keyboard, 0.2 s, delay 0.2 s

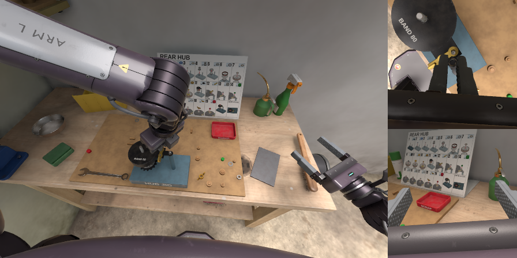R 358 409 258, -44 0 90, 90 0 44, 110. L -102 412 270, -21 96 19, 68 0 74, 11. Base. Camera 623, 0 78 63, 100 0 0

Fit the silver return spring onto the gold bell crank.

L> a1 x3
